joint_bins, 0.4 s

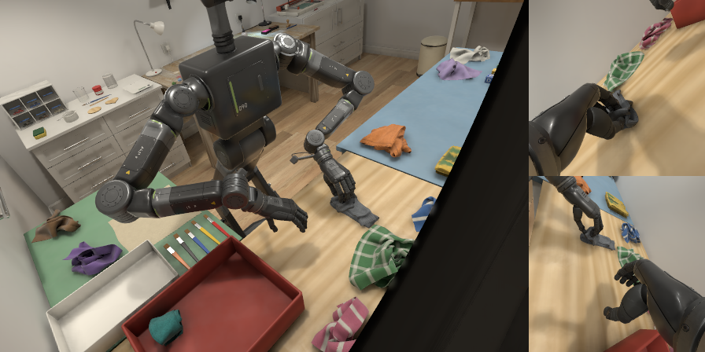R joints 36 65 -53 122 69 -49 -6, 375 -191 918, 4 4 -100, 58 82 5, 59, tips 15 10 124, 21 84 125, 4 84 125, -13 85 122, -27 87 110. L joints 48 40 -102 120 -21 -68 93, 373 63 828, 35 -11 -93, -88 29 -37, 13, tips 16 -37 122, 21 -63 124, 4 -67 125, -13 -66 122, -28 -67 109. Torso joints 358. Base. Camera 843 -561 1619, -63 44 -64, 68 72 -17

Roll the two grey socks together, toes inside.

128 128 128 128 128 128 128 157 128 128 128 128 128 128 128 128 128 128 128 128 128 128 128 127 127 129 125 126 131 130 0 128 126 128 128 130 128 128 131 128 128 131 128 129 130 128 128 128 128 128
